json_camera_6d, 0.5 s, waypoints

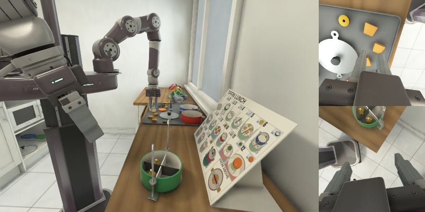R -155 39 302, 27 82 50, 64 24 -73, 94. L -40 3 957, -1 96 29, -99 -4 10, 24. Base. Camera 1250, 1 -95 -30
{"right": {"position": [-0.155, 0.039, 0.302], "rotation": [0.719, -0.517, 0.465, 0.643, 0.239, -0.728], "gripper": 0.094}, "left": {"position": [-0.040, 0.003, 0.957], "rotation": [-0.111, 0.290, -0.951, -0.994, -0.041, 0.103], "gripper": 0.024}, "base": [0.000, 0.000, 0.000]}

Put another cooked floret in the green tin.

{"right": {"position": [-0.155, 0.039, 0.302], "rotation": [0.719, -0.516, 0.465, 0.642, 0.239, -0.728], "gripper": 0.094}, "left": {"position": [-0.042, -0.023, 1.090], "rotation": [-0.041, 0.298, -0.954, -0.999, -0.026, 0.035], "gripper": 0.024}, "base": [0.000, 0.000, 0.000]}
